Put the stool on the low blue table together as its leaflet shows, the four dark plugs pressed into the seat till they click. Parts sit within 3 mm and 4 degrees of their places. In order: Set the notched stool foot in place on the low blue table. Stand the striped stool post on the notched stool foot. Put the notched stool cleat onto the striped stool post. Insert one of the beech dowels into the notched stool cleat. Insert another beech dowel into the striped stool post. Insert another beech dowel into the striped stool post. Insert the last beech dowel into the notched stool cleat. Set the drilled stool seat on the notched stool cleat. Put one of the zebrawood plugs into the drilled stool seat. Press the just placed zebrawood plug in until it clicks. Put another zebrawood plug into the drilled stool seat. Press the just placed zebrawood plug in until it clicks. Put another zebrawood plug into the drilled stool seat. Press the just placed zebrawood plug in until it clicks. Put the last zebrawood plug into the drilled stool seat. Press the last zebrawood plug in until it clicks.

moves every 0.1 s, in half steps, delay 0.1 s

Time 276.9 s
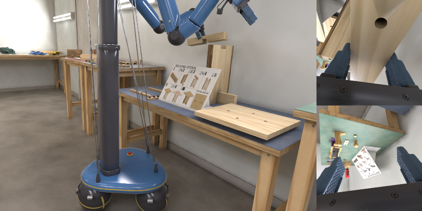C514 R606464526564574479529502596094e520481557 L583477698531585457571509570060e500458690

L542466412506508502500
L539470410507510500500
L535478412510510500500
L529498430508508499500
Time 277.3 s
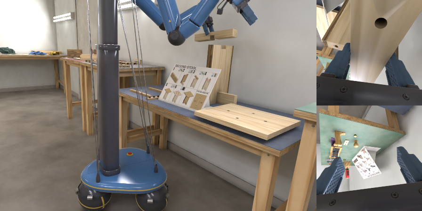C514 R606464526564574479529502596094e520481557 L593471678526588461575507565060e509453680

L524514451504504498500
L520526465
L521526475
L512514487
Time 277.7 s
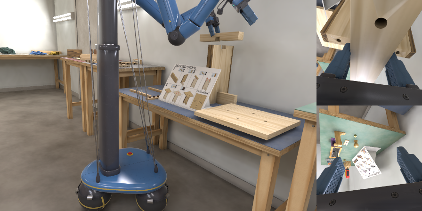C514 R606464526564574479529502596094e520481557 L599476667525590464577504564060e511452675

L502500497
hold
hold
hold
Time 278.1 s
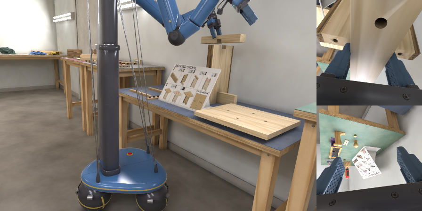C514 R606464526564574479529502596094e520481557 L600478666525590464577504564060e511452675

L496500502
L496506502
L496508502
L496506502
